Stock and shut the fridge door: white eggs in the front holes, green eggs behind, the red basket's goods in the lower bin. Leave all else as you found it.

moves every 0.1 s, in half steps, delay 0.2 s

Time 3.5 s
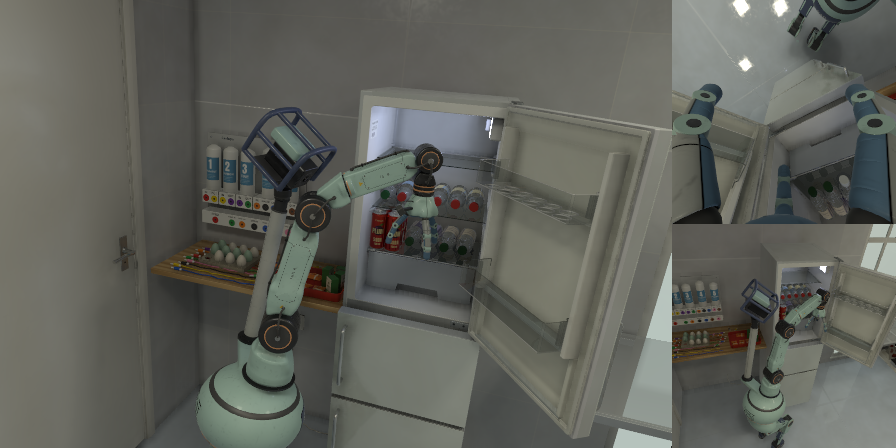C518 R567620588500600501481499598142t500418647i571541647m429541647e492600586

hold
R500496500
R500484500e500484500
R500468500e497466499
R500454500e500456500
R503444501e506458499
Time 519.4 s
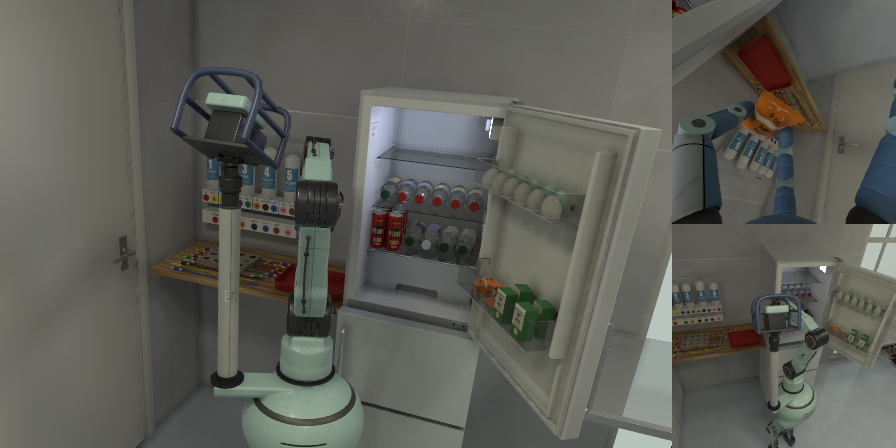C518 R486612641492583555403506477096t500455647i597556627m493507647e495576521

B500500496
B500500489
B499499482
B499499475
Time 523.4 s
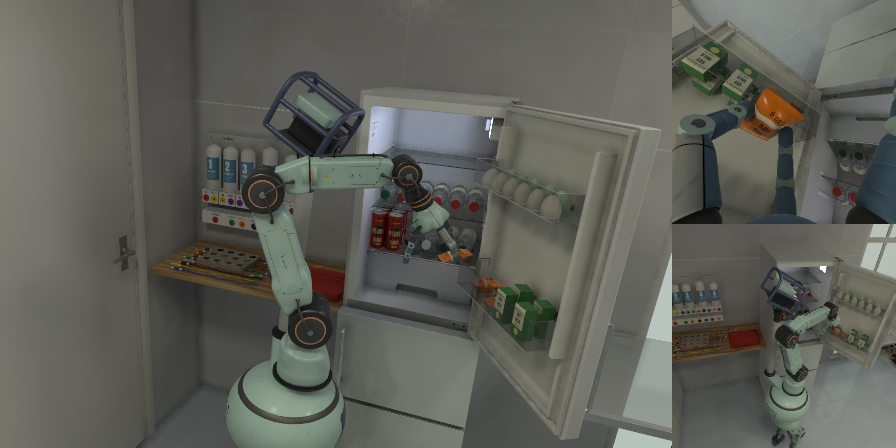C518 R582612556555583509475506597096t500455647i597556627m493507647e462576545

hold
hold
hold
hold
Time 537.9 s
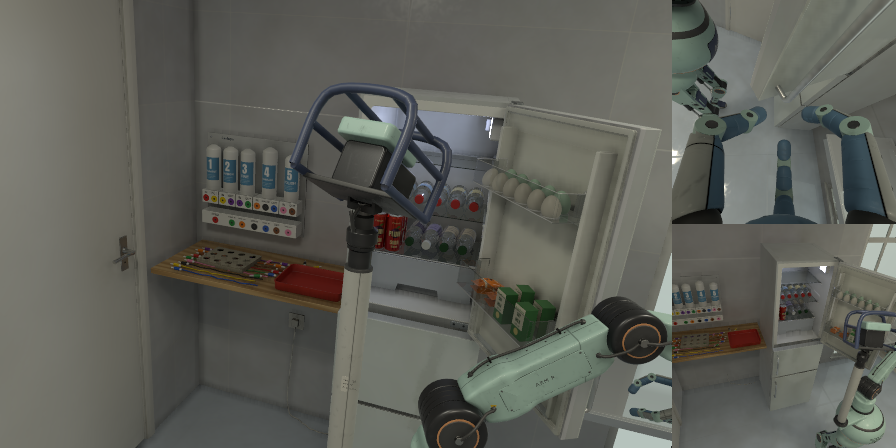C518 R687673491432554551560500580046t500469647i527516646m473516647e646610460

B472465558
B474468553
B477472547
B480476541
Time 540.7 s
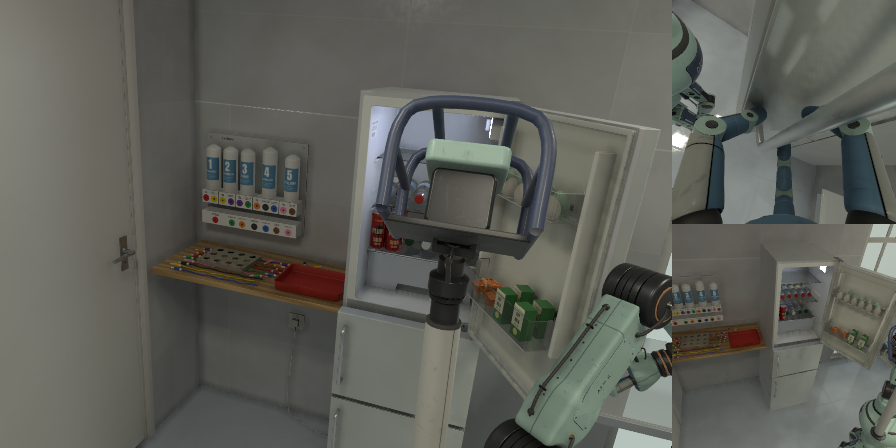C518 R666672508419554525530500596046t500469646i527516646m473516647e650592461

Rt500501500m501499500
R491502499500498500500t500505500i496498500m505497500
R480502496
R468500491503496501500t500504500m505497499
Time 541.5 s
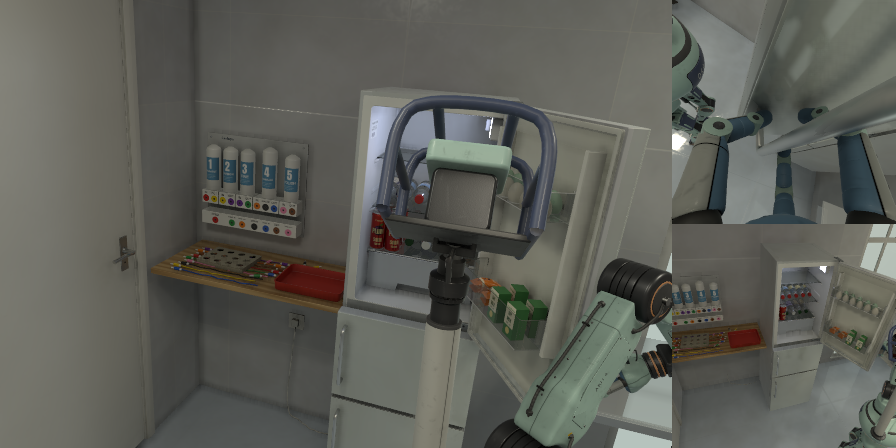C518 R657672506418552523526499597032t500477646i523513646m480512646e646590461

R389498489501490508500t500505500i496498500m504497500
R382498492501492508500i497497500m504497500
R379500497502494508500t500504500i498497501m504498500
R380500505502494508500t500504500i498497501m505498500
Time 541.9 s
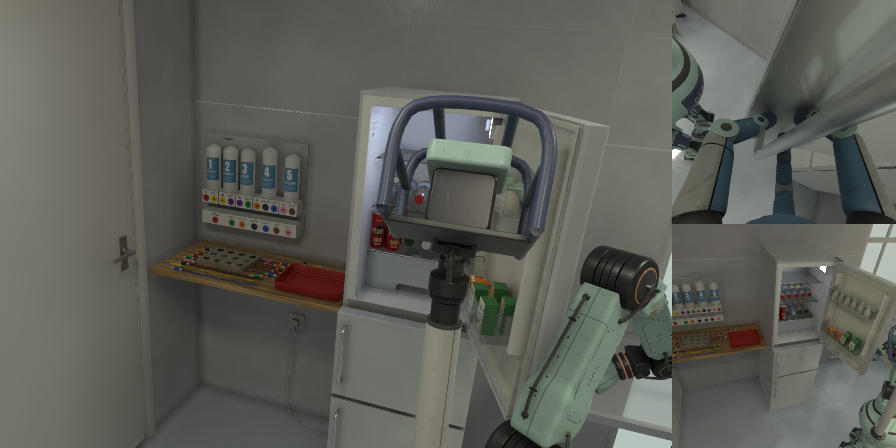C518 R636672503414547518521500598021t500483646i517511646m484509647e636584460

R380500513501496508500t500504500i497498501m505498500
R383500521501498510500t500504500i496498500m505497500
R383500527503498510500t500504500i496497500m505497500
R383500535502500508500t500504500i496497500m505497500
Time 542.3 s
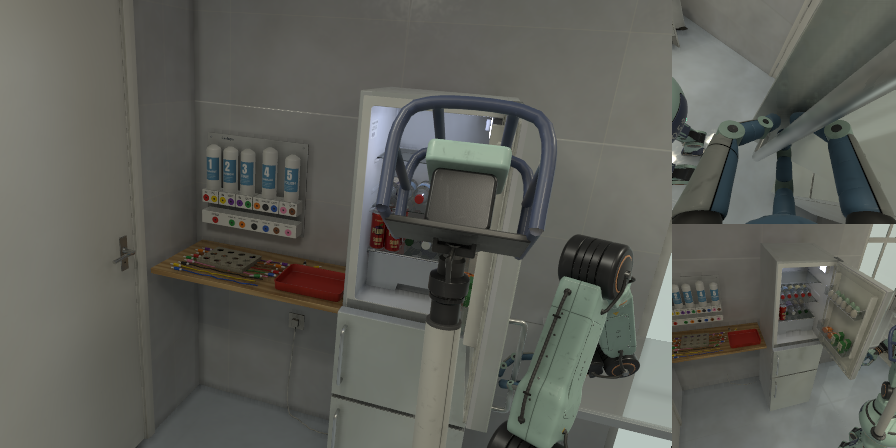C518 R609672504411542516517500598011t500487646i514508647m489506647e624579459

R387500540502502508500t500504500i497498500m505497499
R389498548503504510500t500505500i497498500
R392498556501504510500i497498500m503498499
R394500563501506510500i497498500
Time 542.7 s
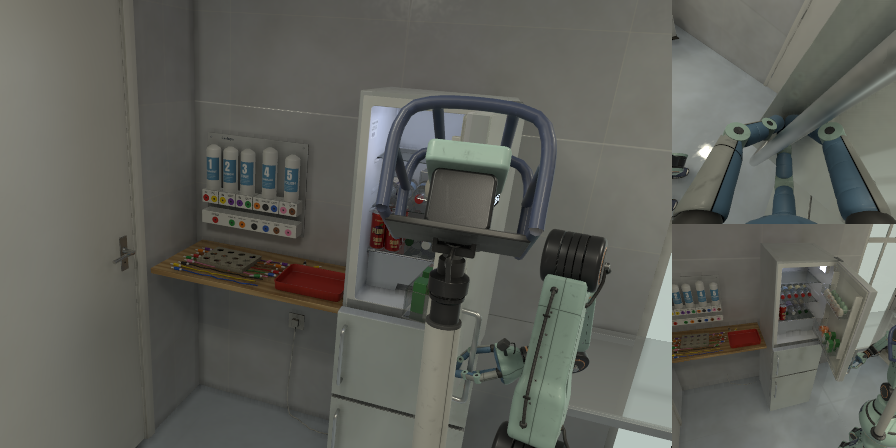C518 R584671511408537516517500599001t500492647i508505646m494504647e614577461

R398500568503508510500i496497500
R404500575502510508500t500507496i493496496m509494495
R408500580502510508500t500516491i483490488m519488487
R412500587503512510500t500523486i475486480m527484478
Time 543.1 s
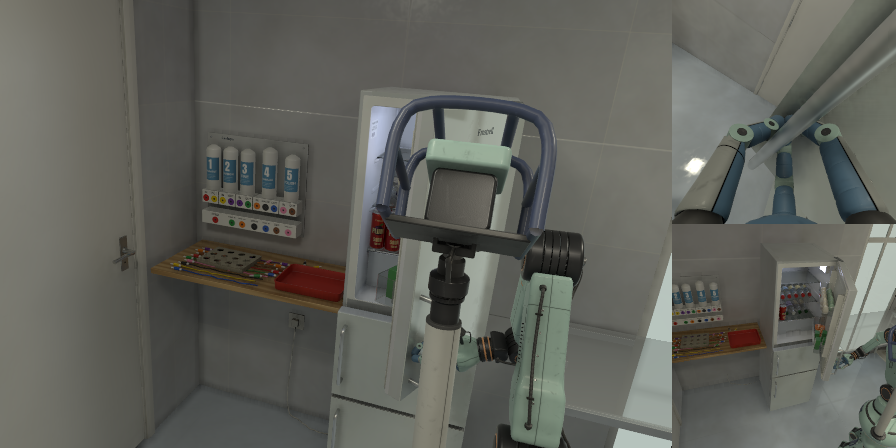C518 R561671524407530520521500598000t500493648i507504648m493504648e607578467

R414500593505514509500t500523485i475486479m528484477
R420498599505516509500
R428498603503516510500
R435500607503518510500
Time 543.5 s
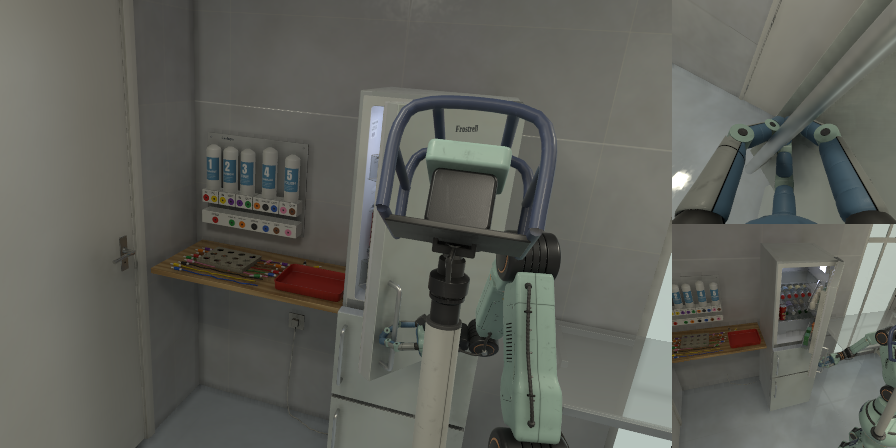C518 R542671542407525528528500596000t500494647i506503646m495503647e600583476

R439500610505520509500
R446498614504520507500
R453498616504522507500
R461500620505524509500
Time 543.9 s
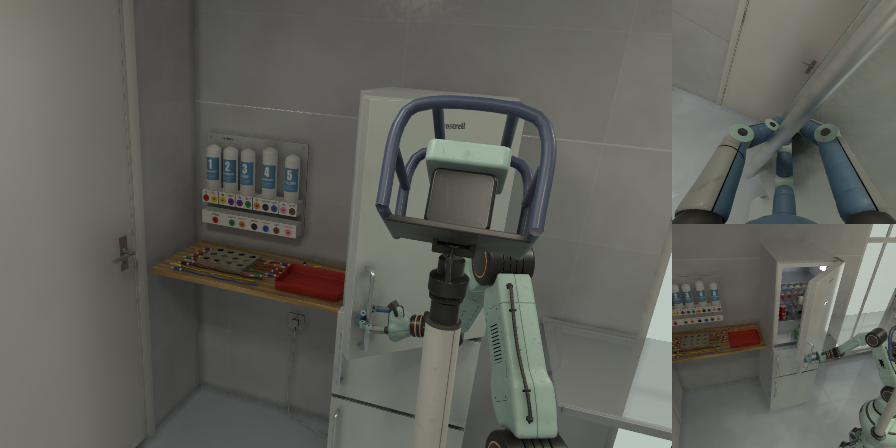C518 R528671565410518539540500592000t500494647i506503646m495504647e592590487

R469500621505524509500
R476498623507526508500
R481498626507526508500
R490500619506526506500
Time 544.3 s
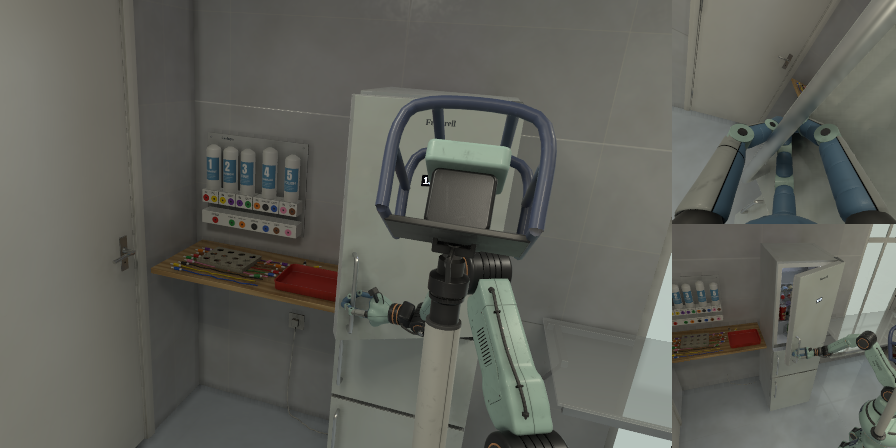C518 R519671590416512553554500584000t500494647i506503646m495503647e585599496

R498500612506526506500
R502498598506524506500
R506498584504522505500
R510500570503520503500
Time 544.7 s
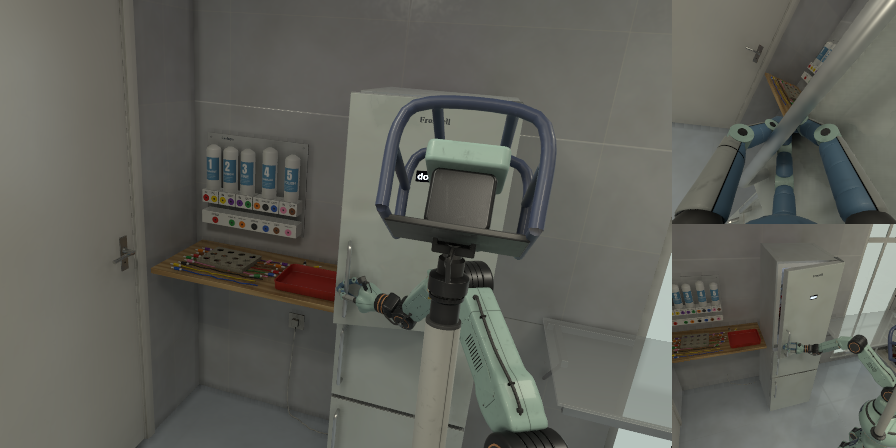C518 R516670614426506567567500574000t500494647i506503646m495504647e580612505

R511498560505516503500
R511498547505512503500t500517490i482489486m521488484
R510498539503512503500t500510494i490494493m513492491
R510500530503510501500t500516490i482489486m520488484
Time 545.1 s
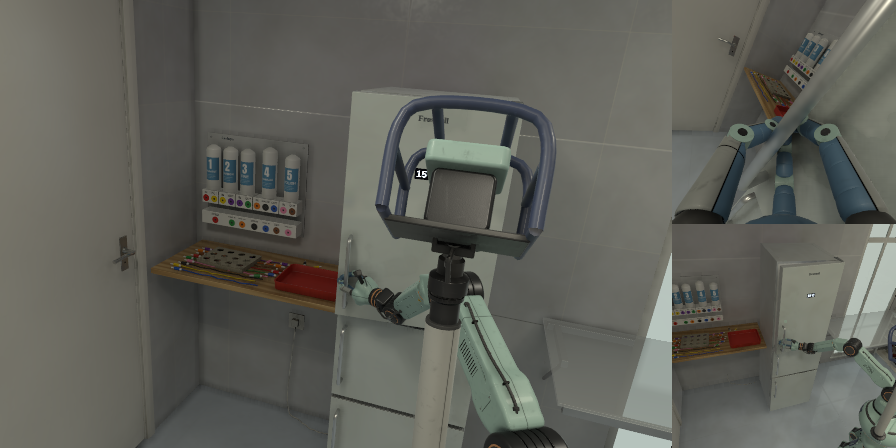C518 R517670628435503576576500565000t500494647i506503646m495504647e578620510

R508500525503508501500t500522485i475486479m527484477
R507500523501506502500
R509500520501504502500i475486480
R508498518503504501500t500522486
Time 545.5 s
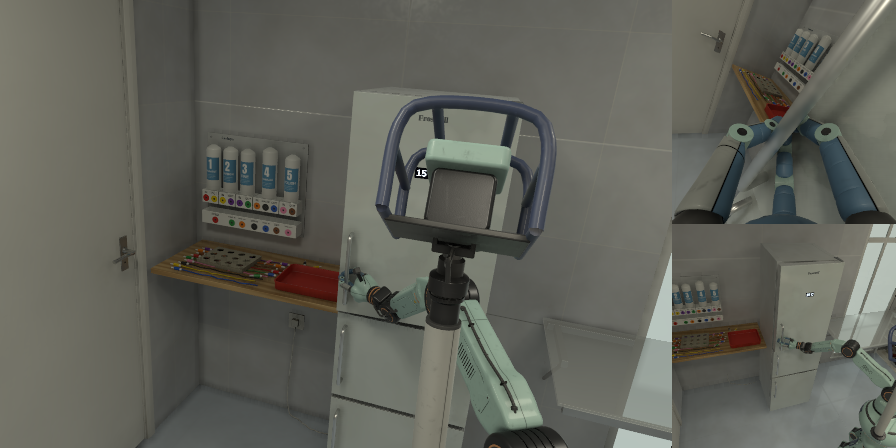C518 R518670634440501580580500560000t500494646i506503646m495504647e577625512

R502500512502504499500
hold
hold
hold
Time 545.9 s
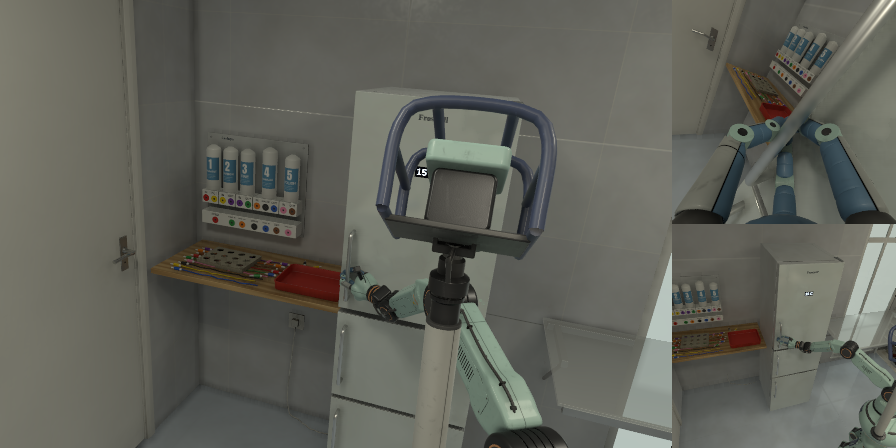C518 R519670637442501581581500558000t500495646i506504646m495504647e576628513

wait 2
Rt500521487i476486481m526483478
Rt500509493i487492489m514490487
Rt500484500i510505499m490505498
Rt500469500i527515501m472515500
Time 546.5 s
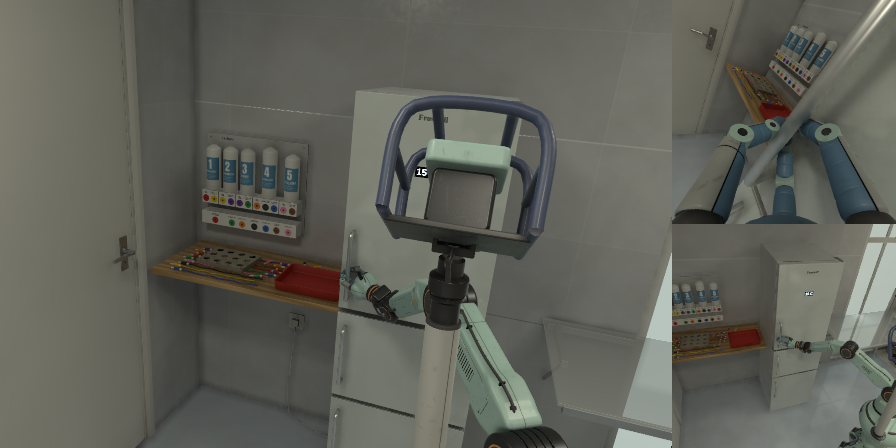C518 R519670638442500582582500558000t500495646i506503646m495504647e576628513

Ri528516502m471517501
Rt500479501
Rt500492500i509506500m490506500
hold
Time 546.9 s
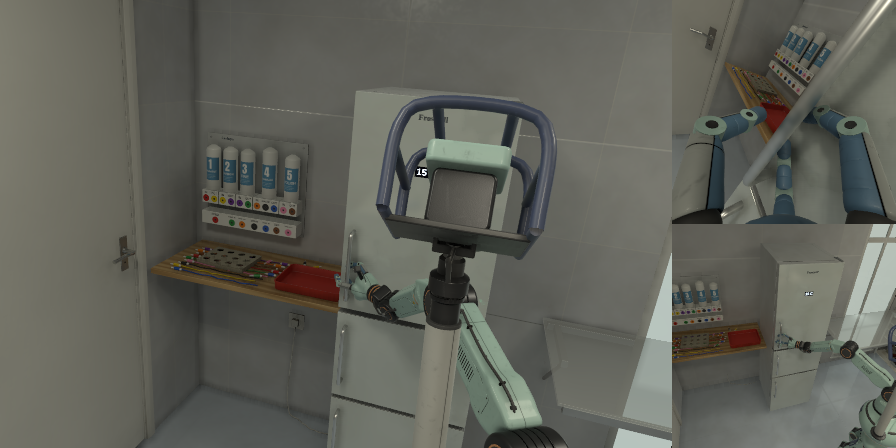C518 R519670638442500582582500558050t500466647i529516646m472516646e576628513

Rm497503501
Rm497503501
hold
Rm497504501
hold
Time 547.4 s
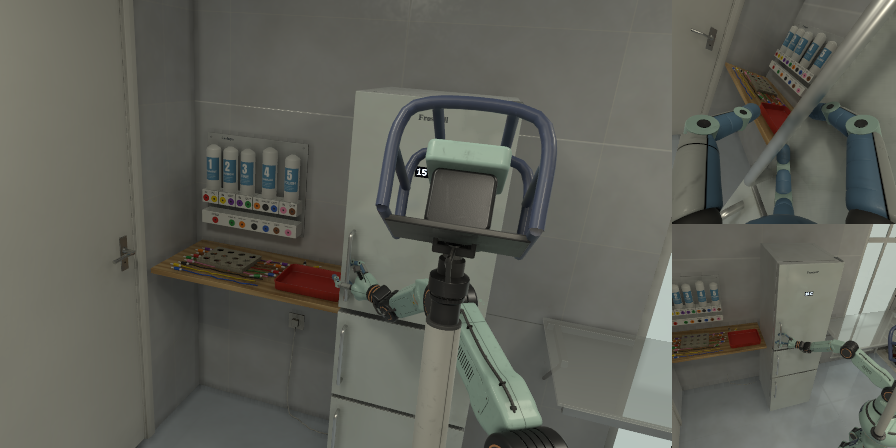C518 R519670637442500582582500558061t500461647i534519646m467518646e576628513

Rm496504501
R504500499i500501501m496505501
R512500486i500502501
R524500469i500501500
R527500454i500499500m500501500
R524500444m502498500
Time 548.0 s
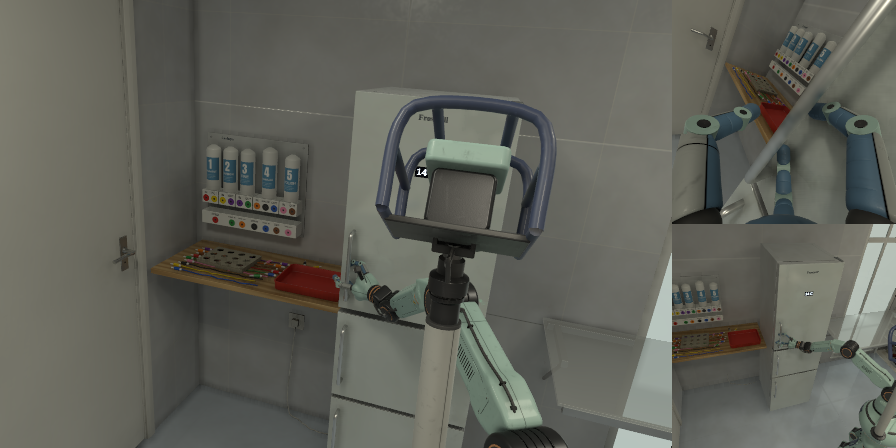C518 R520670636442501582582500558064t500461647i534520647m465521647e577626512

R513500431
R503500417
R496500409
R494500408
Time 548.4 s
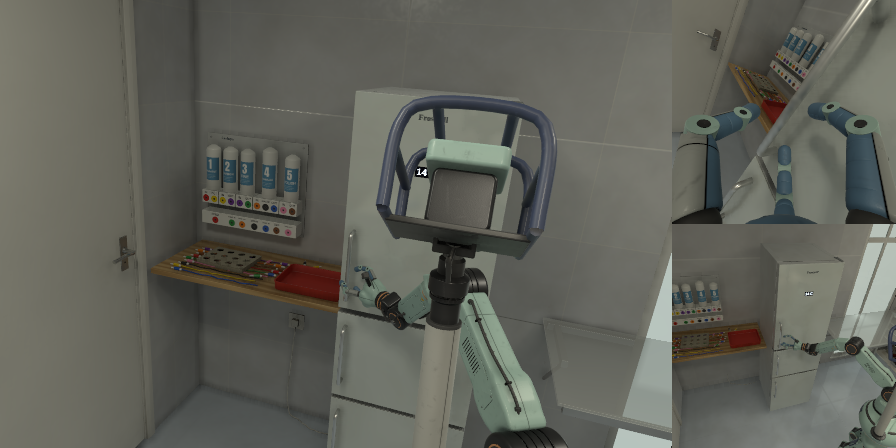C518 R525670624442500582582499558063t500461647i534519647m465521647e579616507

R492500410
R492500416
R493500431
R496500449
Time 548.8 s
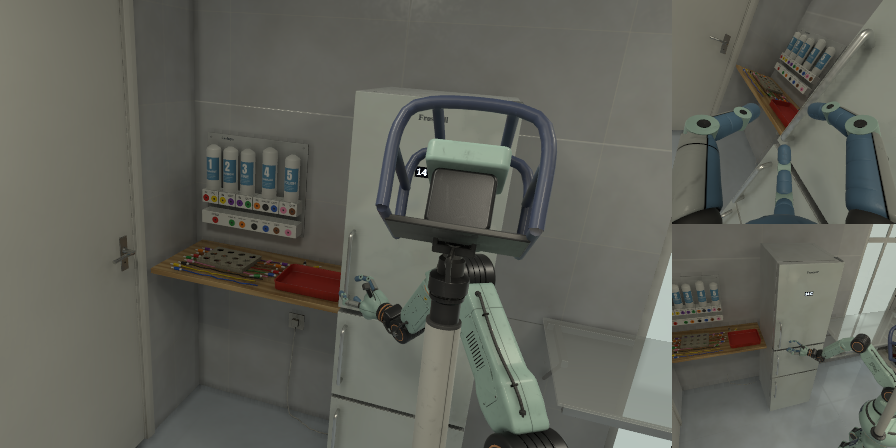C518 R525670605442501582582499558063t500461647i534519647m466520647e578604499

R497502472
R497500490501500502500
R498500501
hold
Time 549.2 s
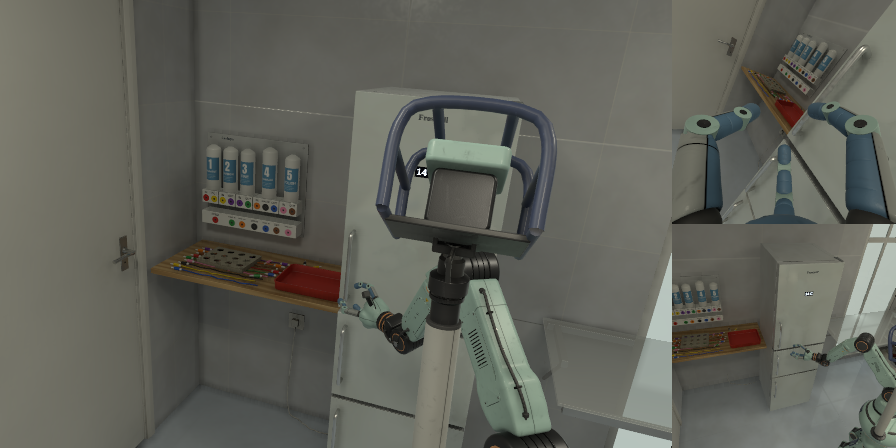C518 R524670593442500582582499558063t500461647i534519647m466520647e578599494

hold
hold
hold
hold
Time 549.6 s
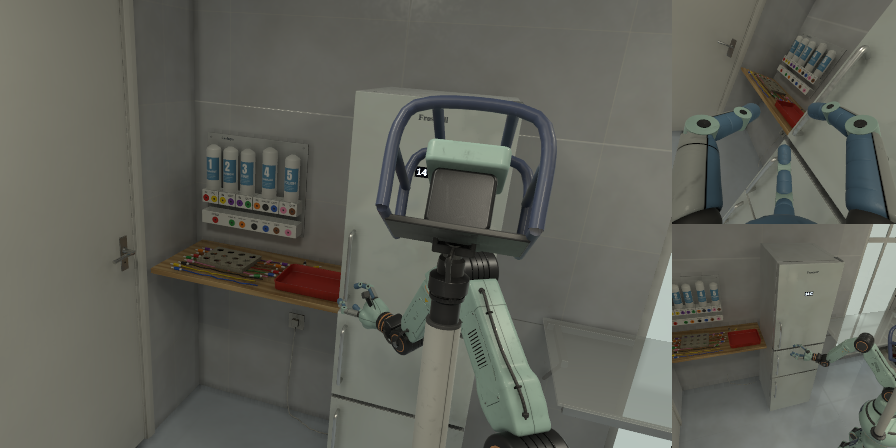C518 R524670593442500582582500558063t500461647i534519647m466520647e578600494

hold
hold
hold
hold
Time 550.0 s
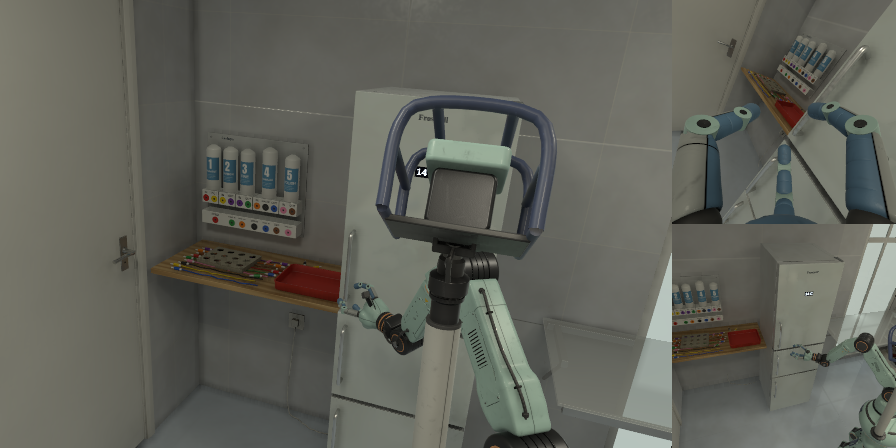C518 R524670593442500582582500558063t500461647i534519647m466520647e578600494

done
